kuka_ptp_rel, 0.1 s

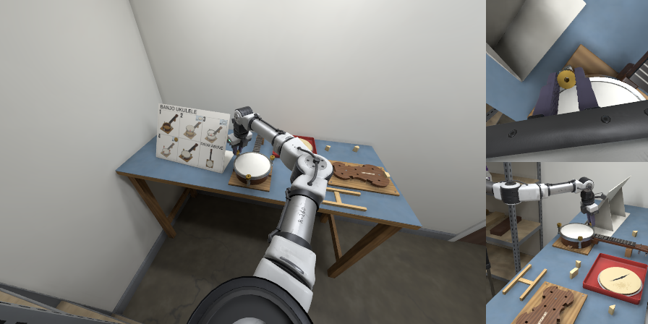R joints 29 91 -88 69 91 -78 -1, 911 98 96, 19 16 -97, 66 -75 0, 22. Torso joints 666. Base. Camera 254 8 605, 75 7 -66, 9 -100 0

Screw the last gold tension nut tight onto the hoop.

PTP_REL {A1 -0.59, A2 0.65, A3 -0.86, A4 0.58, A5 -1.91, A6 -0.63, A7 12.16}
GRIP(37.3)
